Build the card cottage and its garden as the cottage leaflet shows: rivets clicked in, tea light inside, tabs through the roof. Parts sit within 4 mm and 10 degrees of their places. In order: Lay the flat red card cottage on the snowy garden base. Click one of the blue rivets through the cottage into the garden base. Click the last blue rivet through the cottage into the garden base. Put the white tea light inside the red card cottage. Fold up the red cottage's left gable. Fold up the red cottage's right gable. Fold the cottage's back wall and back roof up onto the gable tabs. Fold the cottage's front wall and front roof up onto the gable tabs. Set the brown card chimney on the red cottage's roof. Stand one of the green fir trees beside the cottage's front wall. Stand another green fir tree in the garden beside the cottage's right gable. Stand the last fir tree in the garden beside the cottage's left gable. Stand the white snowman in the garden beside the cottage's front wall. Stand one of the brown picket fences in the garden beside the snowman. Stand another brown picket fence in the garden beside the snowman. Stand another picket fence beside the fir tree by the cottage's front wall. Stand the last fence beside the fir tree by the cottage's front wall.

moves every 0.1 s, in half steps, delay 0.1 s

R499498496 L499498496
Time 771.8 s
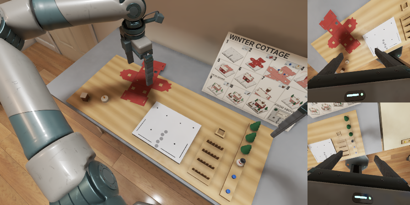C557 R586610282500600500557500418128e618556204 L485633370500600500557500418128e405564339

B499504506
B496515520
B492529538
B488540552
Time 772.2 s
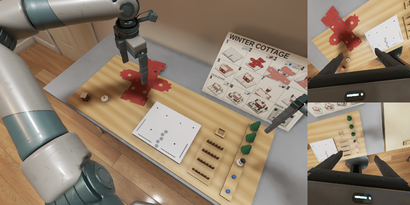C557 R579610290499600500561501421128e613555215 L472632373499600500562501421128e392564339

B486546558
B486544557
B489536548
B493524533
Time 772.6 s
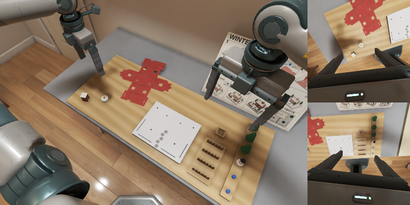C557 R544610317501600499573499432128e593555247 L426634382501600499574499432128e356564333

hold
hold
hold
hold
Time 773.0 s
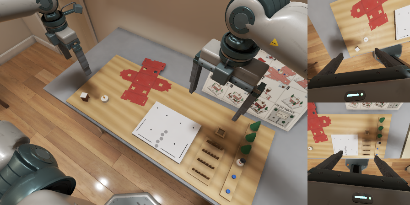C557 R543610319500600500575500434128e591556251 L423632380500600500575500434128e352564332

hold
hold
hold
hold
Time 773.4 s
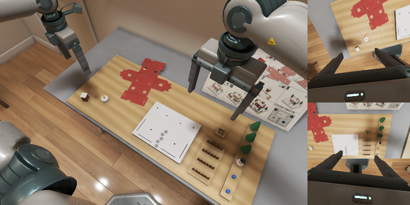C557 R540610320500600500575500434128e590555252 L421633381500600500575499434128e351564332

hold
hold
L498498499
hold
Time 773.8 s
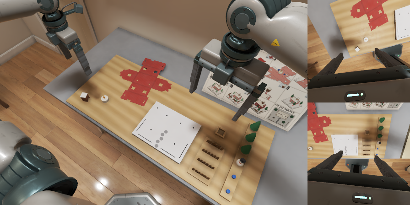C557 R541610319500600500575500434128e591556251 L421633381500600500575500434128e351564332

hold
hold
hold
L500500498
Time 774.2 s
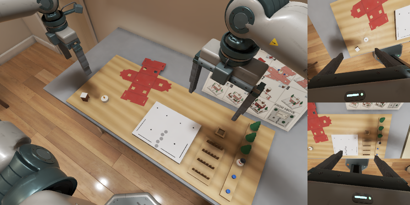C557 R541610319500600500575500434128e591555251 L421633381500600500575500434128e351564332

L496502499500500498500
L494506501499502496500
L491510504
L489514507499504494500
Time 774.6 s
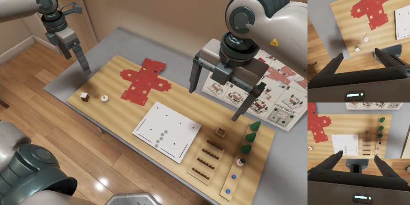C557 R541610319500600500575500434128e591556251 L420634382501600499575498433128e351566332

L487520507499504494500
L488524509496506493500e485542506
L488530511496508493500e486550509
L489534513496508491500e486556511
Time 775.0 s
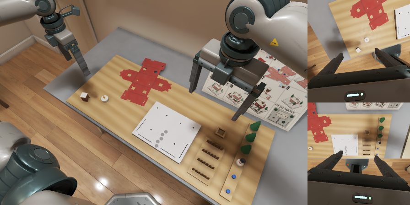C557 R541610319500600500575500434128e591556251 L419638383505600498573494431128e348571332

L491540514496510491500e486560511
L493544516497512488500e489564513
L500550516497514488500e491568516
L504554518497516488500e494574520
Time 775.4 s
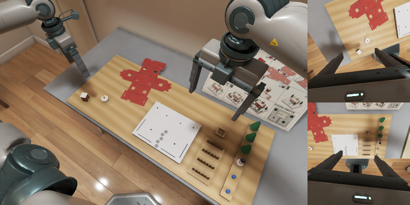C557 R541610319500600500575500434128e591556251 L417645386511599495568488427128e346580333

L510558516497520488500e499574523
L517560519497522488500e507576529
L525560519497524488500e514576534
L533560519497526488500e522576540
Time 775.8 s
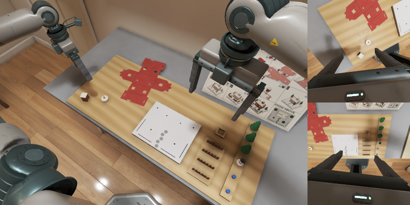C557 R541610319500600500575500434128e591555251 L419654390517598491558483421128e346591337

L539560520498530490500e528572543
L546558522500532490500e536564547
L552556523502534491500
L559552523503534493500
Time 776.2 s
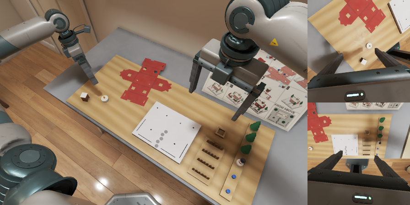C557 R541610319500600500575500434128e591556251 L426664393521597486543478412128e351602343

Re497500505 L563548522505536495500e553548551
L565542524505536497500e555540553
L569534525507540496500e562528555
L574530528508542498500e569520558
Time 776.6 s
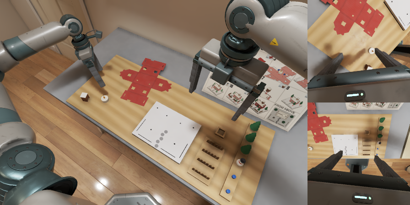C557 R541610319500600500575500434128e591555251 L436671397521597484525479405128e358608351

L570520529510542500500e570510556
L566514530511540502500e567500550
L561506531513538503500e569490550
L556500530513536505500e566484544
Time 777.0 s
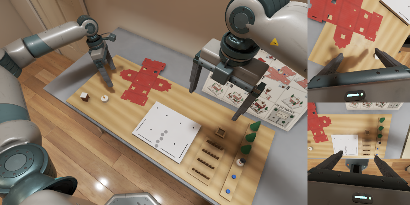C557 R541610319500600500575500434128e591555251 L447675402517597484503484401128e369609359

L552492531514534507500e565484540
L547488532514532507500e562478539
L542484531514532509500e560476535
Re497502505 L536482533514530509500e556470530
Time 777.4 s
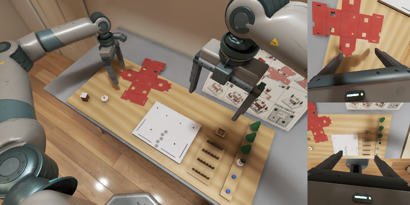C557 R541610319500600500575500434128e591555251 L455674407511599489485490402128e378606364

L532478532512526509500e553468525
L525476529512524509500e548470522
L520474526512520507500e543468519
L518476525512518507500e536472514
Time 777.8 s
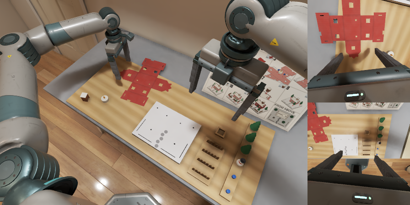C557 R541610319500600500575500434128e591555251 L459671412505600494471496404128e386601368

L513476522510516506500e534472513
L512478518508514506500e529476510
L508482515507510504500
L506486509505506505500
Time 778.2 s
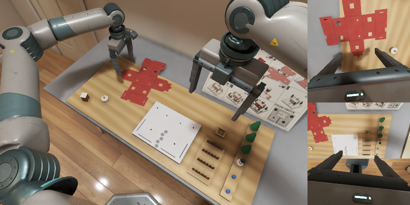C557 R541610319500600500575500434128e590555251 L461668416501600498464499407128e390597369

L503490505503504503500
hold
hold
hold
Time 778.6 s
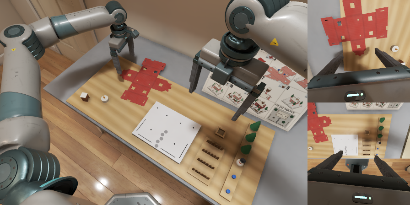C557 R541610319500600500575500434128e590555251 L462667417500600499462499407128e391596369

hold
hold
hold
L501494494
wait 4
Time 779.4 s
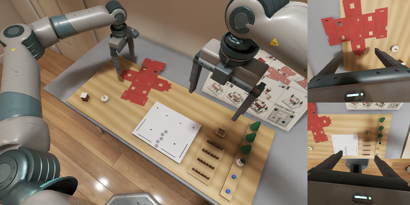C557 R541610319500600500575500434128e591555251 L462666417500600500462500407128e391596369

R509518488 L499518496
R519542475500498500500 L499540496
R536574459500496500500 L499566496502500500500
R547598448500494500500 L501580498502500500497e507524504
R556614440500492500500 L501586498
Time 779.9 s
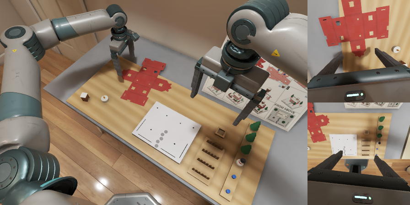C557 R544617316500600500576500435128e597561247 L462673416500600500462500407125e391599369

R559622435500492500500 L501580498502500500497
R558626433500492500500 L500564498
R558626433500492500497e564578440 L500546498502500500497
R558626431500492500500e559578437 L499526496
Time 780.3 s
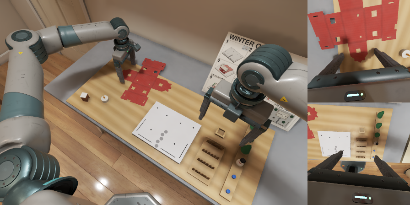C557 R554636306500600500578500438126e608573239 L462686417500600500462500407119e392603370

R560624431500492500497e553576436 L501512496500500498497
R560626431500492500500
R560626433500492500497 L500500498500500500497
R559626435500492500500
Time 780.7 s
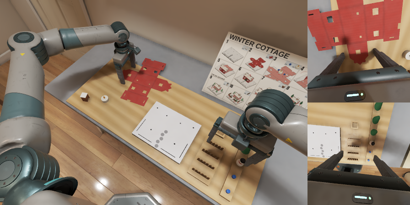C557 R563656296500600500581500442119e616585228 L462688416500600500462500407113e392603370

R557622435500492500497 L498500500502500500497
R549604444e527566440 L481500508502496500500
R539582454500496500497e519546450 L461500517500492500497
R524552470e511528469 L435500531500488500500
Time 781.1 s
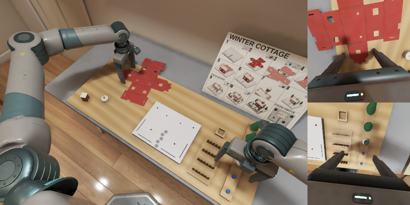C557 R572675287500600500583500445113e621596218 L461688417500600500463500407107e391603370

R511526485500498500497 L419500539500484500497
L410500546502482500500
R501500498500500500497 L404500547502480500497e468500485
L404502547502480500500
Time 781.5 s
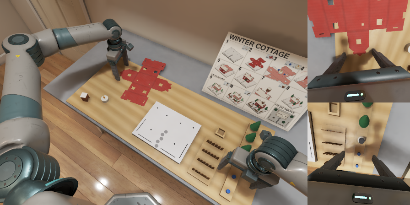C557 R574680284500600500584500446107e622598215 L449688423501600500471500404100e385604367

R501498498500500500497 L404500547500480502497
L404500547500482502500
R500500498500500500497 L402500547500480502497
L402500547502480500500
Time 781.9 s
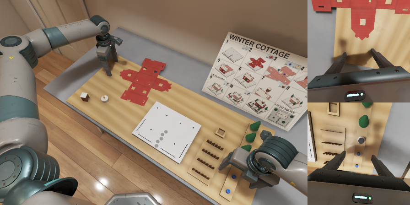C557 R574680284500600500584500445101e622598215 L434688431500600500482500402094e381604366

R498498499500500500497 L406500544502480500497
L417500540500484500500
R500498498500500500497 L432502534502486501497
L452500523
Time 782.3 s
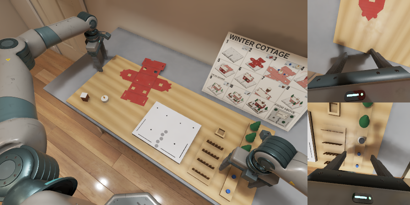C557 R574680284500600500584500445095e622598215 L420688438501600500492500400089e379605365

R501498498500500500497 L474500512
hold
R500498498500500500497
hold
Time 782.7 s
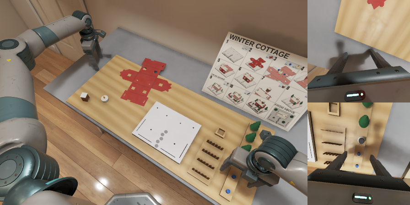C557 R574680284500600500584500446089e622598215 L415689441500600500495500400088e379606364

R501500496502500500497
L501496498500500500497
R500500498500500500497
hold
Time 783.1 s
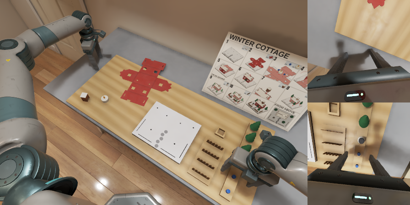C557 R574680284500600500584500445083e622598215 L415688441500600500495500400085e379606364

R500498498500500500497
L501496498
R501498498500500500497
hold
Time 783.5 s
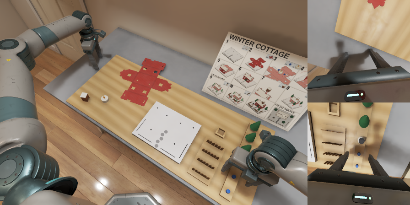C557 R574680284500600500584500445077e622598215 L415688441500600500495500400085e379606365

R500498498500500500497
hold
R500498498502500500497
hold
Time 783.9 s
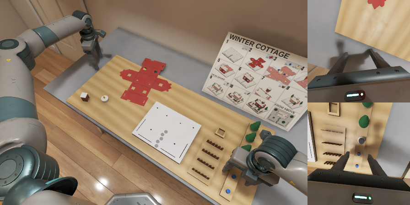C557 R574680284500600500584500445071e622598215 L416688441500600500495500400085e379606365

R501500498500500500497
hold
R499500496500500500497
hold
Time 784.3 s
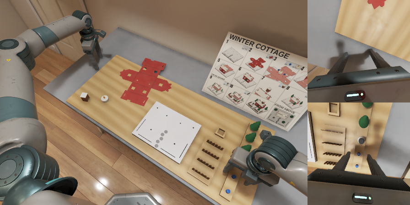C557 R574680284500600500584500445065e622598215 L416688441500600500495500400085e379606365

R499498496500500500497
hold
R501498498500500500497
hold
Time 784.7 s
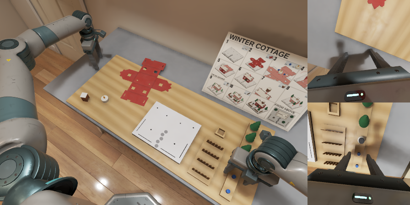C557 R574680284500600500584500445059e622598215 L416688441500600500495500400085e379606365

R500498498500500500497
hold
R500498498500500500497
hold
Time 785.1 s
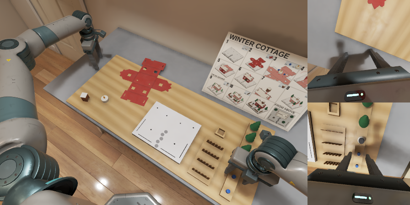C557 R574680284500600500584500445053e622598215 L416688441500600500495500400085e379606365

R501500498502500500497
hold
R500500498500500500497
hold
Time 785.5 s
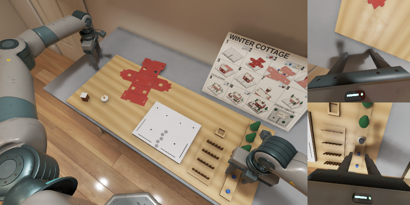C557 R574680284500600500584500445047e622598215 L416688441500600500495500400085e379606365

R500498498500500500497
hold
R501498496500500500497
hold
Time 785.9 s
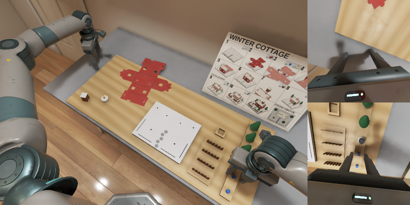C557 R574680284500600500584500445041e622598215 L416688441500600500495500400085e379606365

R500498498500500500497
hold
R500498498500500500497 L500486498
Re499500502 L501466496e502484501
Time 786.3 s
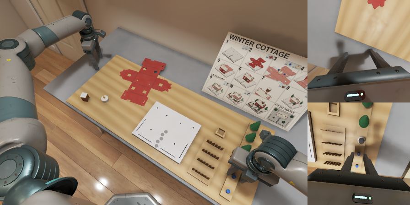C557 R574680284500600500584500445035e622598216 L416688441500600500495500400085e379606365

R499498496500500500497 L512444491500502500500
L528428481500506500500
R500498498502500500497 L554434469500512500500
L580456455500518500500
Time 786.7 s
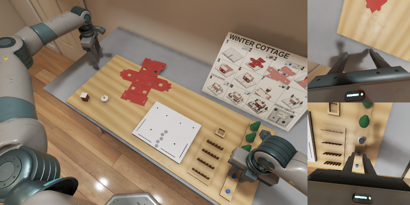C557 R574680284500600500584500445029e622598215 L418680440500600500493500400085e378602364

R501500498 L602482445500522500500
L615500438500524500503
L619508438500524500500e535496519
L620510435500524500500e544494523
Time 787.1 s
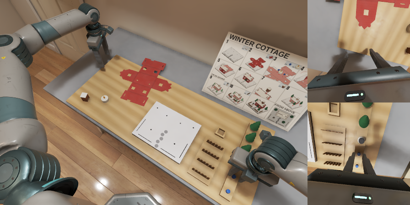C557 R574680284500600500584500445029e622598215 L433677432500600501482501402088e380602365

L620510435500524500500e549496524
L619512436500524500500e552496523
L606510443500522498500
R500498498 L585508451500518500500
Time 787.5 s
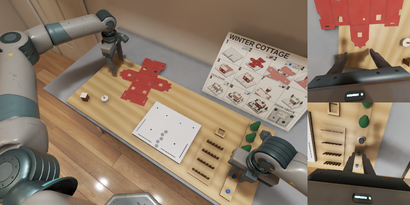C557 R574680284500600500584500445029e622598215 L452680422500600501469501405088e387601368

L558504466500512498500
L532500480
hold
L505498495500502500500
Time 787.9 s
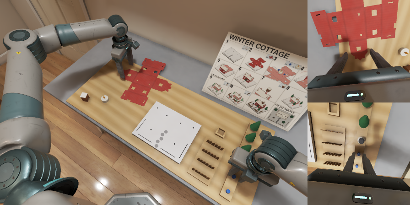C557 R574680284500600500584500445029e622598215 L461681417500600501463501407088e391601369

hold
hold
hold
L500500498
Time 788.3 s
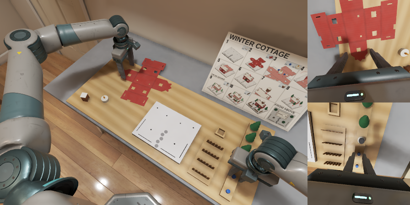C557 R574680284500600500584500446029e622598215 L462681417500600501462501407088e391601370

L500516498498500500500
L501534496
L501542496
L501540496
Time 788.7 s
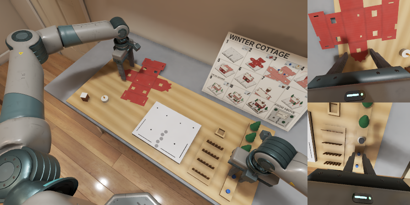C557 R574680284500600500584500445029e622598215 L462685417500600500462500407088e392602370

L500524498
hold
hold
hold
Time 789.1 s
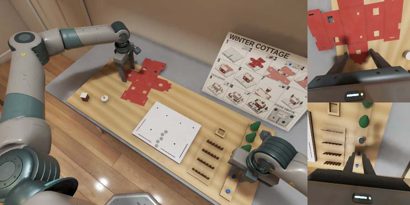C557 R574680284500600500584500445029e622598215 L462688417500600500462500407088e392603370

hold
L499504496500500500497
hold
L499504496500500500497
hold
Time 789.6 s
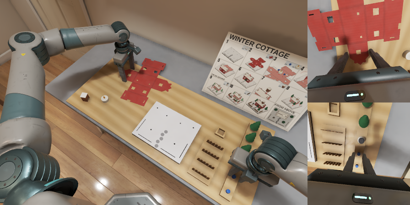C557 R574680284500600500584500445029e622598215 L462688417500600500462500407083e392603370

L500504498500500500497
hold
L500504498500500500497
hold
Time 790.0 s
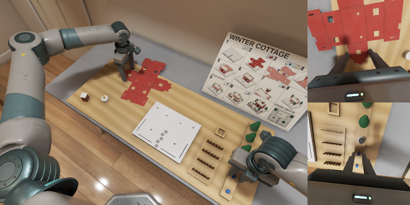C557 R574680284500600500584500445029e622598215 L462688417500600500462500407077e392603370

L500504498500500500497
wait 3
L483502506500498500500
L465500516500494500500
L437500531500488500500
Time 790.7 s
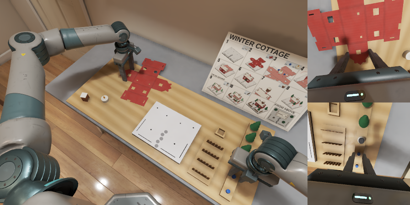C557 R574680284500600500584500445029e622598215 L461688417500600500463500407077e391604370

L417500540500484500500e471500488
L406502544500480500500e469502489
L404502547500480500500e473500488
L402502547500480500500
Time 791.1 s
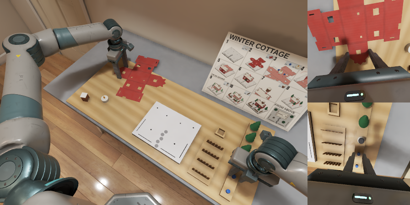C557 R574680284500600500584500445029e622597215 L450688423501600500470500405077e385604367

L402502547500480502500
L400502548500480502500
L400502548500478502500
L404502547500480502500
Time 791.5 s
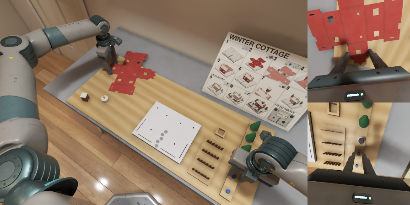C557 R574680284500600500584500445029e622597215 L435688431501600500480500402077e381605365

L406502546500480502500
L417502542500482502500
L430502535500484502500
L454502523
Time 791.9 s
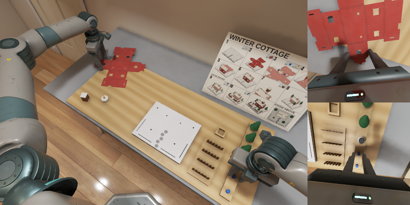C557 R574680284500600500584500446029e622597215 L420688439501600499491499400077e380606365

L474500512502494501509
hold
hold
hold
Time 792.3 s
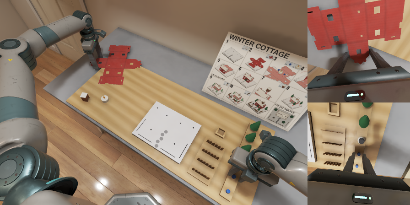C557 R574680284500600500584500445029e622597215 L415689441500600499495499400086e380606365

hold
hold
hold
L501498498500502500494
